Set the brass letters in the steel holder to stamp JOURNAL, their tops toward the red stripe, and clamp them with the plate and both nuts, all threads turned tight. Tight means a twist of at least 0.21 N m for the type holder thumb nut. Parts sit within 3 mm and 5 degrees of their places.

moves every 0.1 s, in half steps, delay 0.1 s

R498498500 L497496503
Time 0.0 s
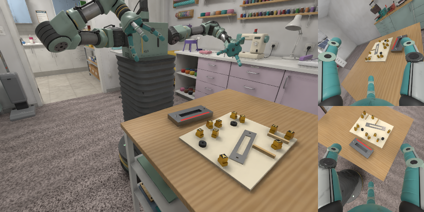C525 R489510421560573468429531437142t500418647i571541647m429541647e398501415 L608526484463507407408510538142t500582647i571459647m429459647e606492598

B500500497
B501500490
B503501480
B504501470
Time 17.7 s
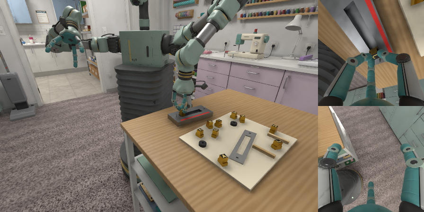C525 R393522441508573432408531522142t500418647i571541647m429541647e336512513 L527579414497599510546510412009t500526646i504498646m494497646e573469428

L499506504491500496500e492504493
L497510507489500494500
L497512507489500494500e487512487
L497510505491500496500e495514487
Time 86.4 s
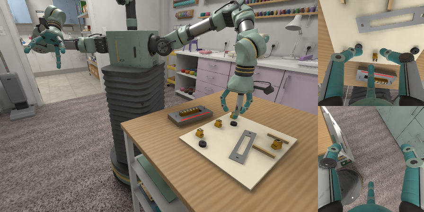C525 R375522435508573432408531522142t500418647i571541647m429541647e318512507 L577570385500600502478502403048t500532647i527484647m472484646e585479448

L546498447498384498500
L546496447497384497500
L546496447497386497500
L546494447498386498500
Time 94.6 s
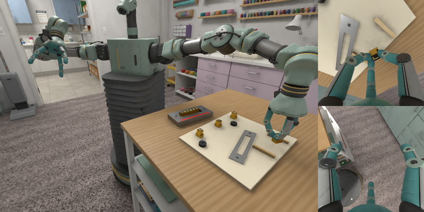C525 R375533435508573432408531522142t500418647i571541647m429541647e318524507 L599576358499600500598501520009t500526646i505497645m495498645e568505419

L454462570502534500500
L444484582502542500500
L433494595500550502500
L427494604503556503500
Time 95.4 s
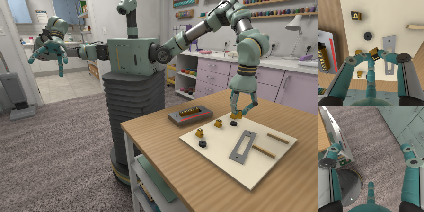C525 R375533435508573432408531522142t500418647i571541647m429541647e318524506 L576570391498600501592502460009t500526646i505497645m495498645e578478450

L420496612503560503500
L420496612503560503500
L422498611501560504500
L427500606501558504500
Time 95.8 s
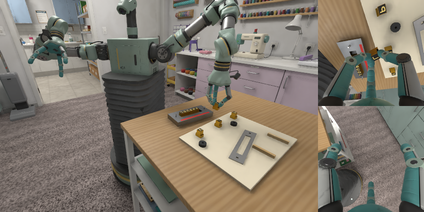C525 R375533435508573432408531522142t500418647i571541647m429541647e318524506 L561570411498600503569504428009t500526646i505497645m495498645e577469462

L441512587501546504500
L458522561503532503500
L479524533502516502500
L491518514
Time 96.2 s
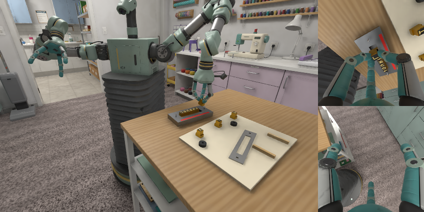C525 R375533435508573432408531522142t500418647i571541647m429541647e318524506 L551573426497600504547505412009t500526646i505497645m495498645e577466469

hold
L500502502
hold
hold
hold
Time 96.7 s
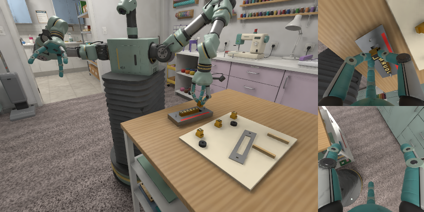C525 R375533435508573432408531522142t500418647i571541647m429541647e318524506 L550575427497600505546506411009t500526646i505497645m495498645e577467468

hold
hold
L502498500
hold
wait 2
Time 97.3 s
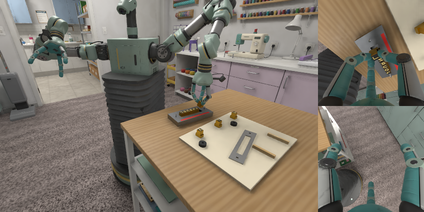C525 R375533435508573432408531522142t500418647i571541647m429541647e318524506 L551575426497600505546506411009t500526646i505497645m495498645e577467468

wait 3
L498502500
L498508500
L498514500
L498516500
L496516501498500500500
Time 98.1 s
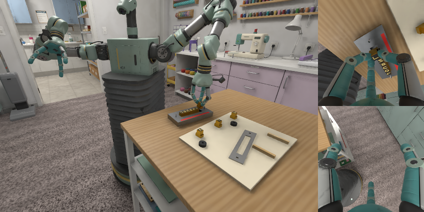C525 R375533435508573432408531522142t500418647i571541647m429541647e318524506 L550577426497600505546506411009t500526646i505497645m495498645e578468466

L494512501
L496508501
L498504500
L500502498
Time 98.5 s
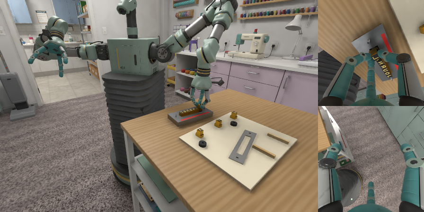C525 R375533435508573432408531522142t500418647i571541647m429541647e318524506 L549580426497600504546505411009t500526646i505497645m495498645e578470464

L502502498
L502504500495500497500
L498506502491500496500
L497508507488500492500
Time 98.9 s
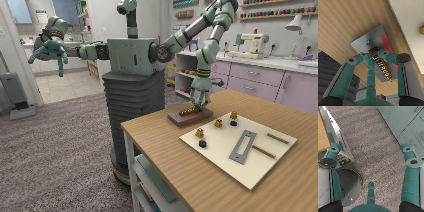C525 R375533435508573432408531522142t500418647i571541647m429541647e318524506 L550581426497600504546505411009t500525646i505497645m495497645e578470463

L497510507489502494500
L497510507
L499508504496500499500
L500504502
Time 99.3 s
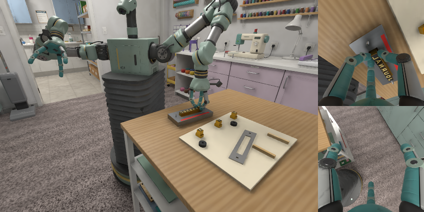C525 R375533435508573432408531522142t500418647i571541647m429541647e318524506 L549583426501600497545497411009t500525646i505497645m495497645e578470462

L500502502
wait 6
L500498500t500489496i487507491m513507491
Lt500500499i499500500m501500500
Lt500502500i501499500m499499500
